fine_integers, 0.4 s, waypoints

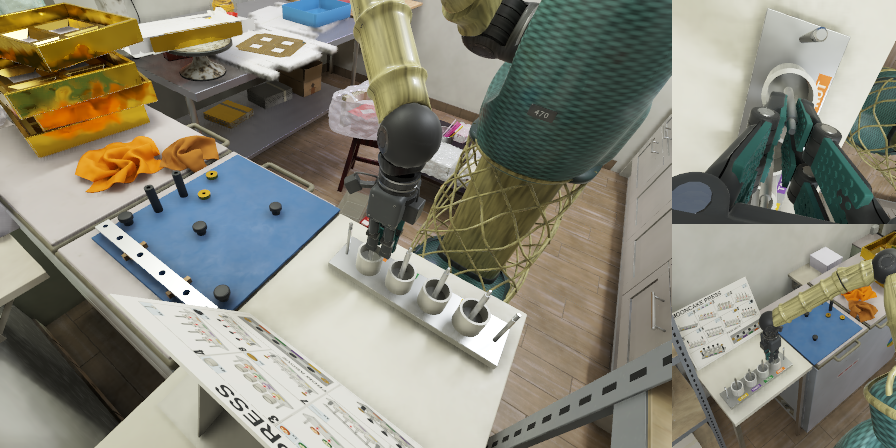R 711 -90 105, -1 0 -100, -100 -9 1, 9. Camera 1092 81 567, -56 -42 -72, -65 76 7
71144,-9012,10520,23157,-21089,-77,859

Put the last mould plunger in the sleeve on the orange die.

71094,-9010,10267,23175,-21107,-6,2976
